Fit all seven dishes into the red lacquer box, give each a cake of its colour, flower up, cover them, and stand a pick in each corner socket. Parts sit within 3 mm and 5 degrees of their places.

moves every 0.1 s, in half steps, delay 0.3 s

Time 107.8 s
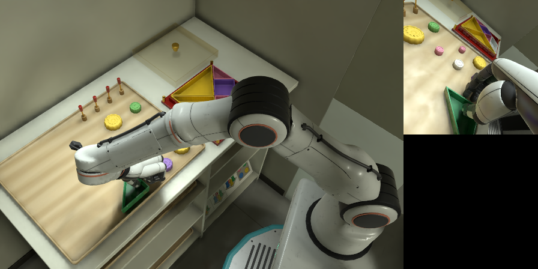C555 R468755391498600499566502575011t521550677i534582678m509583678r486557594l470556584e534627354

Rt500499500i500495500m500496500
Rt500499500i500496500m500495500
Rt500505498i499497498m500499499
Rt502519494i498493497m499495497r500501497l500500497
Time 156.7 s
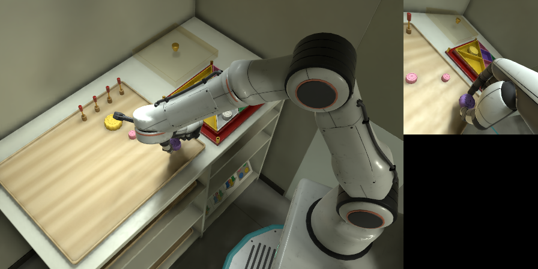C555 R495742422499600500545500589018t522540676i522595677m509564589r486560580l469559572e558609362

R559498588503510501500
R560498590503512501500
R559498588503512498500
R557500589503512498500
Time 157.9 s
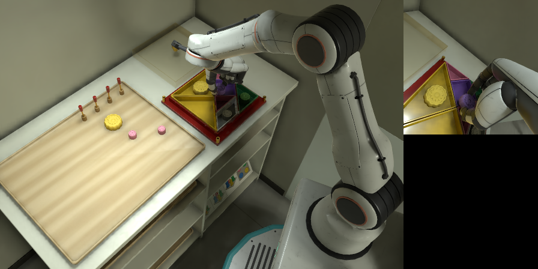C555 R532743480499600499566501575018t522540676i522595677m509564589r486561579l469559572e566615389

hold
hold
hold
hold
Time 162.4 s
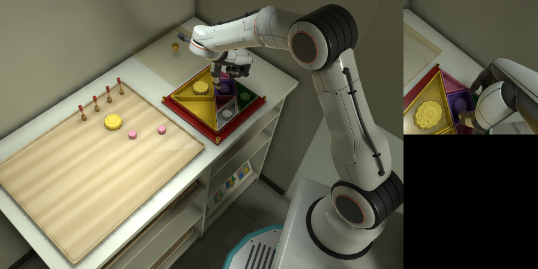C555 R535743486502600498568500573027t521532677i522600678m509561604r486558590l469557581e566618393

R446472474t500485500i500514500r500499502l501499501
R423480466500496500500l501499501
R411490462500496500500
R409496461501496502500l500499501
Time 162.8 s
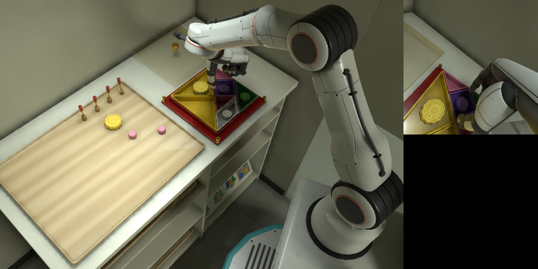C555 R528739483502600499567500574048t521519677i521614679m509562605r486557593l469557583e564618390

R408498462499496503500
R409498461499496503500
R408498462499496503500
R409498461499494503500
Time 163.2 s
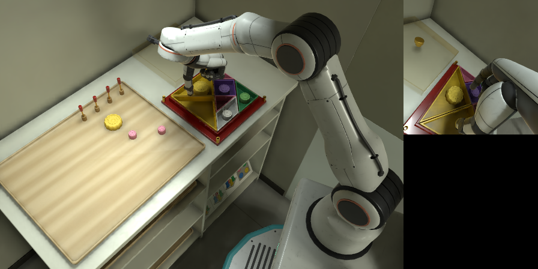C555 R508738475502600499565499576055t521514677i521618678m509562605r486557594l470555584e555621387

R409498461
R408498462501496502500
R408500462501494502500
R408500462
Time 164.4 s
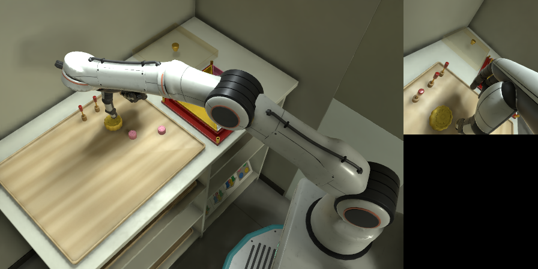C555 R447740449501600500558499581055t521514677i521618678m509562605r486557594l469555584e525655379

R494524499
hold
hold
hold
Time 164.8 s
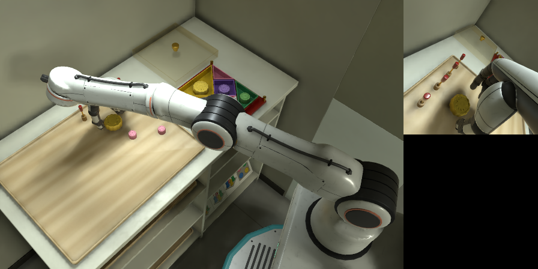C555 R440748447500600501557499582055t521514677i521618678m509562605r486557594l469555584e521667378

hold
hold
R504496502
hold
hold
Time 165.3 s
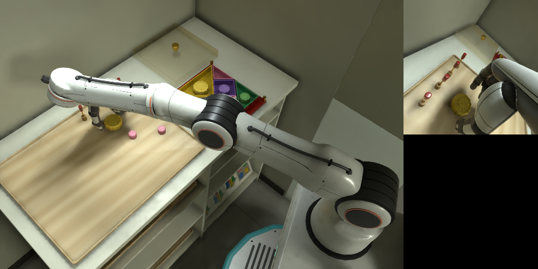C555 R440748447499600501557500582055t521514677i521618678m509562605r486557594l469555584e521667378

hold
R503516501500498500500t500505500i500495500
R504532499
R503536498t500505500i500495500
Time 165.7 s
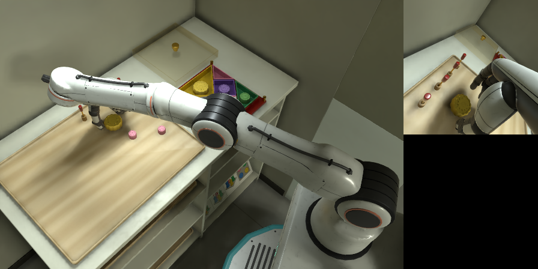C555 R441748447499600501557500582055t521514677i521618678m509562605r486557594l469555584e521666378

R502526499502500499500t500499500i500499500
R502514499t500503500i500496500m500500499r500500499l501501499
Rt500501500i500498500m500501500r499500500l501500500
R503496501t500502500i500498500
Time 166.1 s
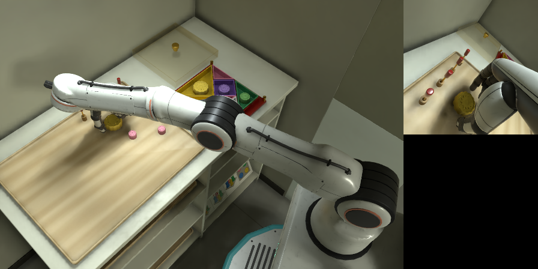C555 R441754447500600501556500583047t521519677i521613678m509562605r486557594l469555584e521668378

Rt500502500i500501500m500500501
Ri500497500
Rt500505500i500495500
Rt500505500
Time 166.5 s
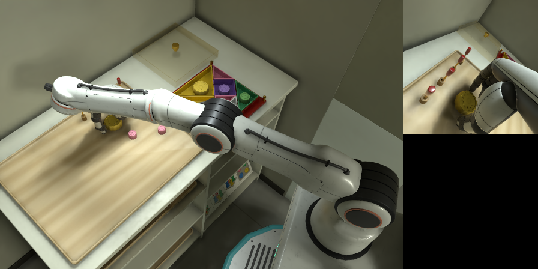C555 R441756447500600501556499583045t521520677i521611678m509562605r485557594l470555584e520670378

Rt500505500i500495500
Rt500505500i500495500
Rt500505500i500495500
Rt500501500i500499500
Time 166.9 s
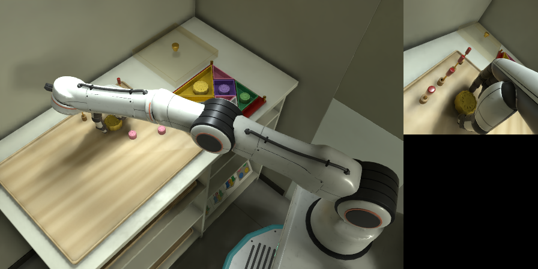C555 R441756447500600501556499583038t521525677i521607678m509562606r485557594l470555584e520670378

Rt500504499i500496499m500500499r500500499
Rt501507499i501493499m500500496r500501496l500501497
Rt501510498i501490498m500499495r500500496l501500496
Rm500500495r500500496l501501496
Rt500510498i500490498m500500495r500500496l501501496
Rm500500496r500501496
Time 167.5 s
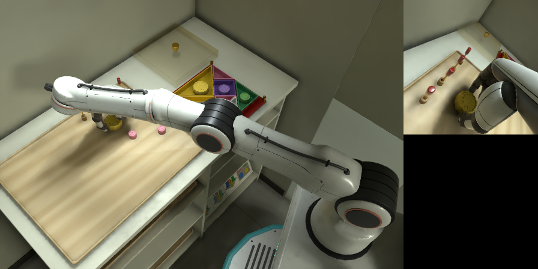C555 R441756447500600501556499583033t522528677i522603678m509562603r486557592l470556583e520670378

Rt500509499i501491499m500500496r500501496l501501497
Rm500500496r500501496l500501497
R502494499m500500496r500501496l500501497
R503474498t500509499i501490499m500500496r500501496l500501497
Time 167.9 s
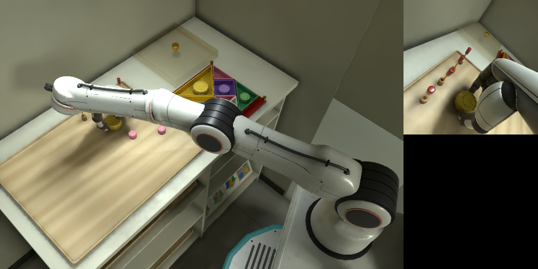C555 R441756447500600501556499583030t522530676i521601677m509562597r486557587l470557578e520670378

R507452500500502500500
R522438504501514502500t501510498i501490498m500501497r500501497l500501498
R540440509500526500500
R551456511498532501500m500502498r499502498
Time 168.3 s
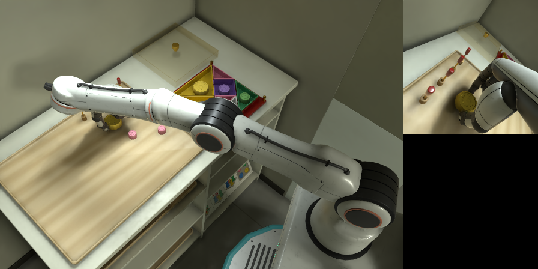C555 R441752447500600501557499582028t521531676i522600678m509562592r486558582l469558574e521667378

R558478511500536500500
R560494509500538500500
R558496511500536500500
R560498509499536498500
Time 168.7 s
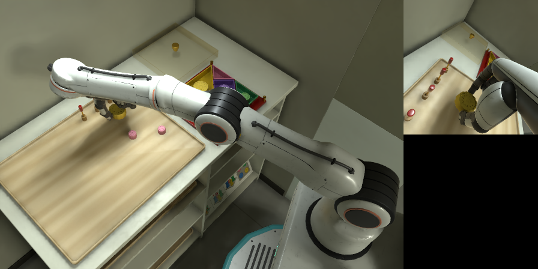C555 R447742449499600501569500572028t522532676i522599678m509563589r486559580l469559572e523661380

R560498509501538497500
R558500511501538497500
R558500511499536498500
R561500511499536498500
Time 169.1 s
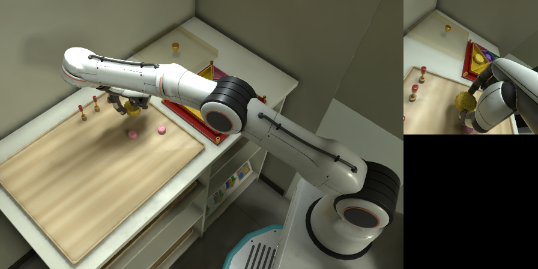C555 R461741452498600502588500548028t522532676i522599678m509564589r485560579l469559572e527657384

R558498511499538498500
R558498511500538500500
R558500511502536499500
R558498511501536497500
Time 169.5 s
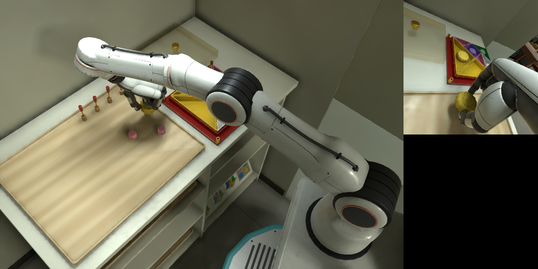C555 R473741454499600503598500522027t522533676i522599678m509564589r485560579l469559572e530655389

R558498511499538498500
R558498511500538500500
R557498509500536500500
R557498509499536498500
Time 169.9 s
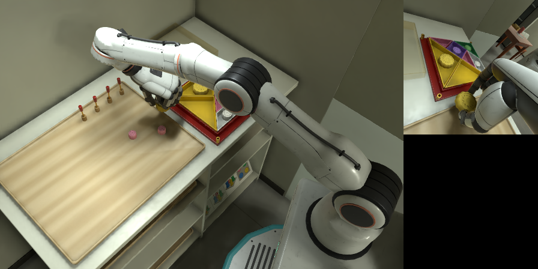C555 R485741457500600504600500494027t522533676i522599678m509564589r485560579l469559572e535652394

R557498509501536497500
R556498510501536497500
R556498510500536500500t500508499r500501500
R556502510500536500500
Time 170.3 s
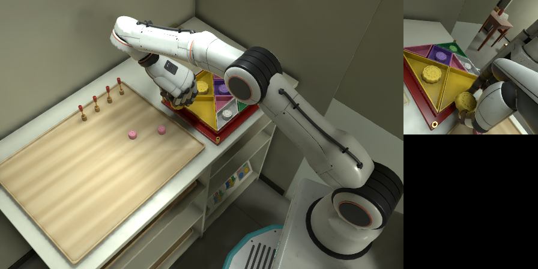C555 R498741460501600505594501466027t522533676i522599678m509564589r485560579l469559572e540649399

R553506510500534500500
R539512507499526498500
R528514505499518498500
R514510500
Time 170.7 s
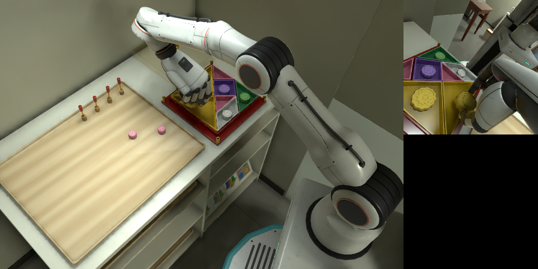C555 R509742462502600505581501442027t522532676i522598678m509564589r486561580l469559572e547646404

R506504498
hold
hold
hold
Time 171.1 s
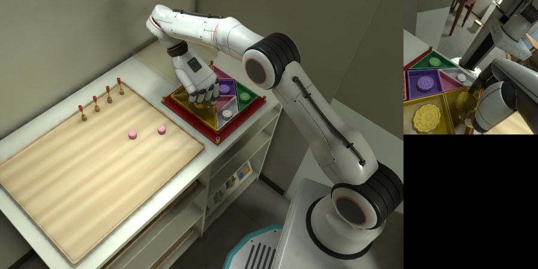C555 R514745464504600504574500433027t522532676i522598678m509564589r486561580l469559572e549647406

hold
R501498497
R499498496
hold
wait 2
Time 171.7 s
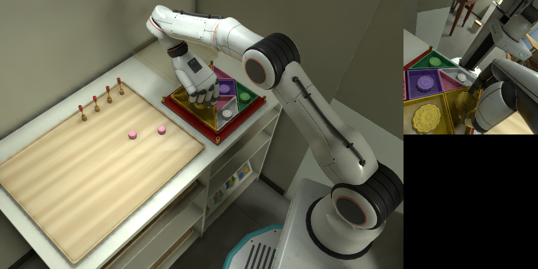C555 R514745463504600504574500433027t522532676i522598678m509564589r486561580l469559572e548647406

R503510498501502502500
R505524497
R503528498
R502526499
R501520497
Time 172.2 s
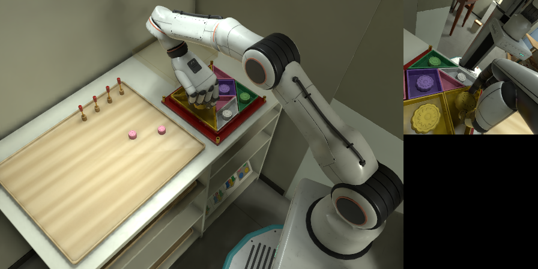C555 R514746463503600505574501433027t522532676i522598678m509564589r486561580l469559572e548647406

R501514497
R502506499
hold
hold
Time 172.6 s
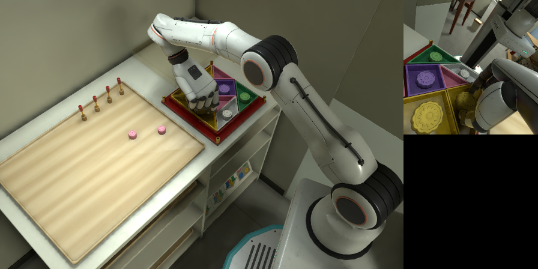C555 R514752463503600505574501433027t522532676i522598678m509564589r486561580l469559572e548650407

hold
Rt500504499i500496499
Rt500501500i500499500
Rt500499500i500501500
Rt500498500i500502500
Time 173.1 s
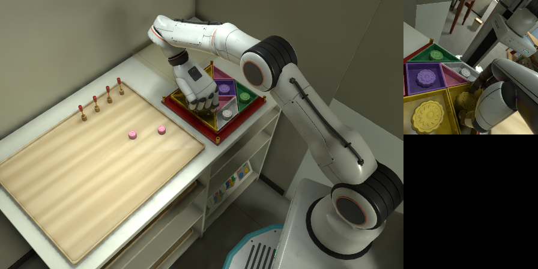C555 R514753463503600505574501433028t522532676i522599678m509564589r486561580l469559572e548650407

Rt500498500i500502500
Rt500498500i500502500
Rt500493500i500507500m500499506r500499502l501498503
Ri500507500m500499508r500497509l501496505
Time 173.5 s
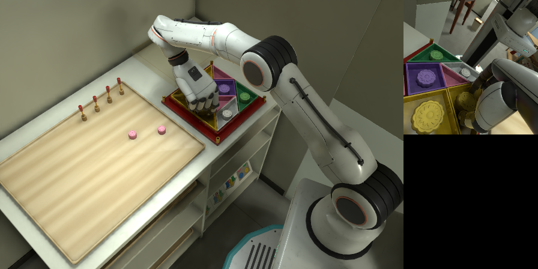C555 R514753463503600505574501433031t521530676i522601678m509564589r486561580l469559572e548650407

Rm500499508r500499507l501497507
Rt500499500i500502500m500500509r500499504l500499504
Ri500501500m500499508r500500503l501500502
Rl501500502
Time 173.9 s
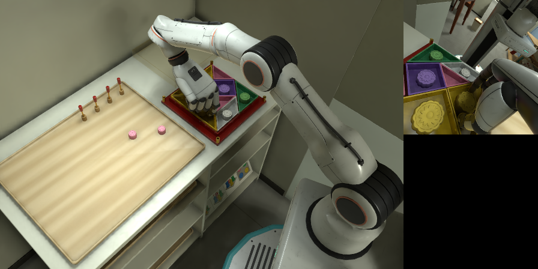C555 R514753463503600505574501433041t521524676i521608678m509563595r486558585l469556577e548650407

Rm500500503r500500503l501500502
Rr500500503l500500502
R501492497r500500503l500500503
R499478496
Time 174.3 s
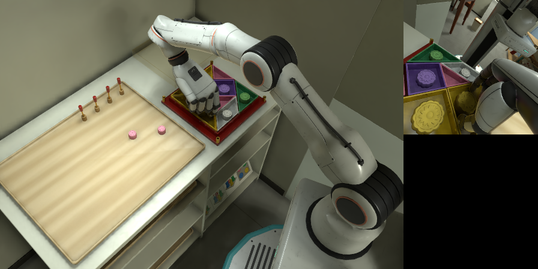C555 R514753463503600505574501433041t521523676i521609678m509562604r486558589l470556580e548650407

R499466496r500499502l501500502
R499460496
R501470497
R502486499
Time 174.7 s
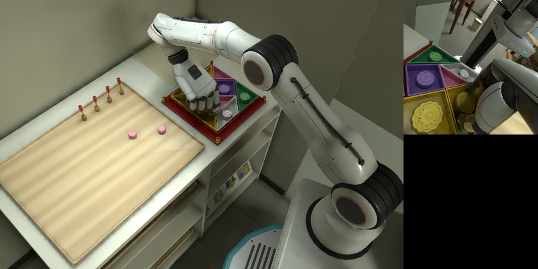C555 R514750463503600505574501433041t521523676i521609678m509562605r486558593l469555584e548648406

hold
R502498499
hold
R497490495500496500500t500506500i500496500
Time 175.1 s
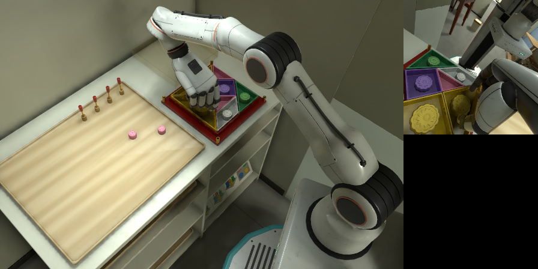C555 R514745463503600505574501433041t521523676i521609678m509562605r486557594l470555584e549646405

R490476492500490500500
R479470488500482500500t500505500i500496500
R470476482500472500500t500499500i500501500
R464488479500468500500t500503500i500497500m500500499r500500499l500500499
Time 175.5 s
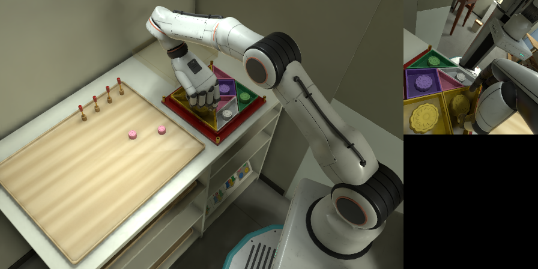C555 R513743462503600505576501435036t521527676i522607678m509562605r486557594l470555584e548645404

R461494479500466500500t500501500i500499500m500499500r499500500l500500501
R461496479500464500500r499500500l500500501
R461498479500464500500t500505499i500495499m500500498r500500498l500500499
R461498479500464500500t500501500i499500500m500501500r501500500l501500500
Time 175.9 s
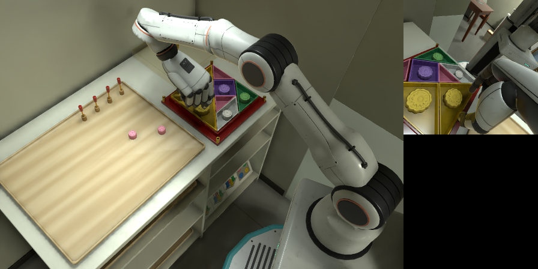C555 R505740458502600505589501454032t521530676i522604678m509562605r486557593l470555584e544643399

R461500479497464499500t500503500i500497500m500500499r500500499l501500499
R461498479498464501500t500498501i500500501m500500502r500500501l500500501
R462498480500466500500t500502500i500498500m500500501
R461498479500466500500t500498500i499500500r500500501
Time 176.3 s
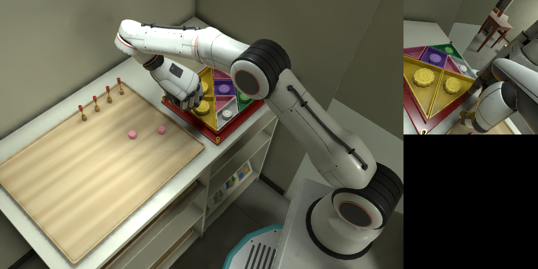C555 R496740454501600504598500481029t521532676i521603678m509562604r486557593l470555584e540642393

R459500480500464500500
R462498480500466500500l501500500
R461498479498466501500
R461498479499464503500
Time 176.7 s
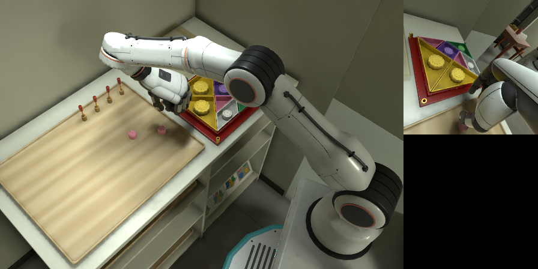C555 R487740449500600503600499508030t521531676i521602678m509562605r486557594l469555585e536641387

R462498480501464502500
R462496480500464500500
R462498480500466500500
R460498481500466500500
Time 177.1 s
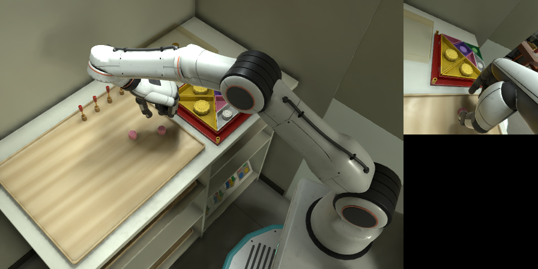C555 R478740445499600502594500535030t521530676i521602678m509562605r486557594l470555585e534639381

R459498480500464500500
R461500479498464501500
R461500479499466503500
R462508480501466502500
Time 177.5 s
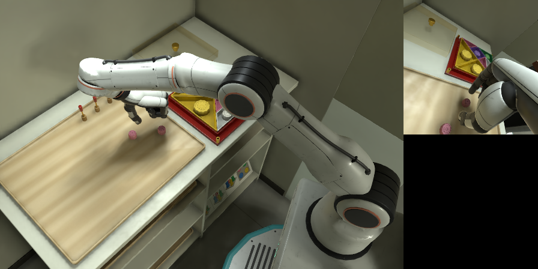C555 R469740441500600502581499558030t521530676i521602678m509562605r486557594l470555585e533638377

R463518482500466500500
R471530486500472500500
R484538491499482503500
R494532495499492503500
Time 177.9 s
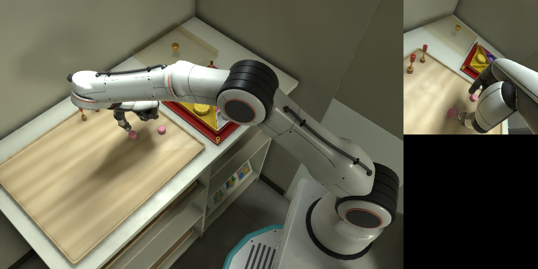C555 R461742436500600501566499576030t521530676i521602678m509562605r486557594l470555585e532637373

R499514498
hold
hold
hold
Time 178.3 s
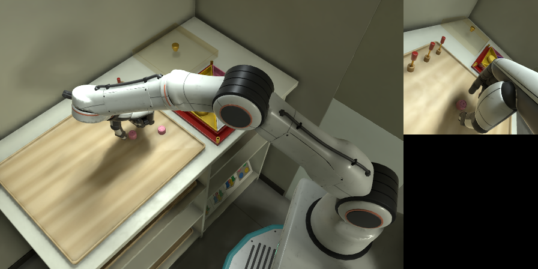C555 R457749435500600501556499583030t521530676i521602678m509562605r486557594l470555585e530639372

hold
R503498501
R504498502
hold
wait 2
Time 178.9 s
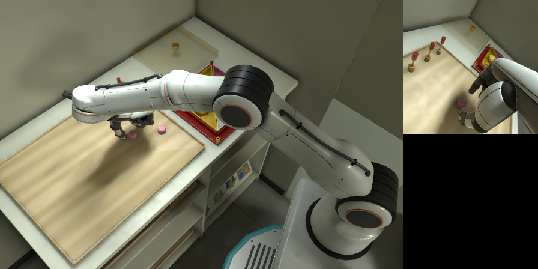C555 R457749435500600501556499583030t521530676i521602678m509562605r486557594l470555585e530639372

R502512499t500505500i500495500
R502526499
R503532501i500495500
R503526501t500499500i500499500
R503512501t500503499i500496499m500500499r500500499l500500499
